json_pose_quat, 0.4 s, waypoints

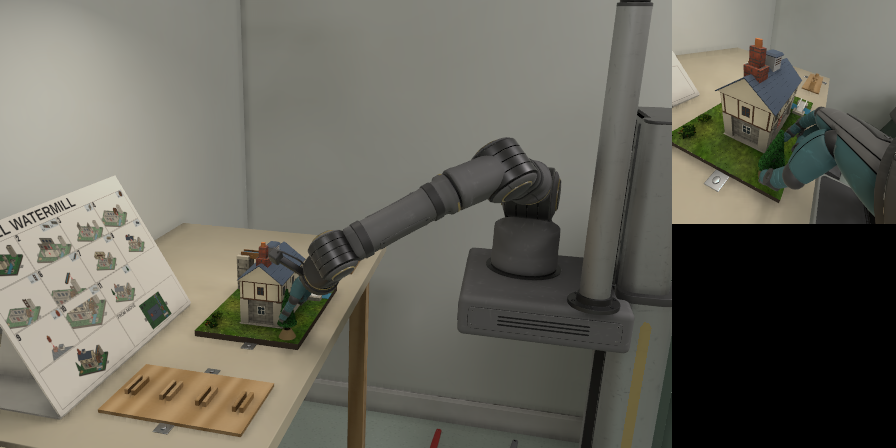R 468 296 67, 52 -1 -85, 0 -100 1, 30, tips 13 10 105, 12 69 105, 5 37 62. Base. Camera 116 1315 566, 24 -92 -30, -97 -26 1
{"arm": {"position": [0.468, 0.296, 0.067], "rotation": [0.005, 0.962, 0.003, 0.272], "gripper": 0.030, "thumb": [0.013, 0.010, 0.105], "index": [0.012, 0.069, 0.105], "middle": [0.005, 0.037, 0.062]}, "base": [0.000, 0.000, 0.000]}

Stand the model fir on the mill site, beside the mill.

{"arm": {"position": [0.434, 0.296, 0.142], "index": [0.013, 0.069, 0.105]}}
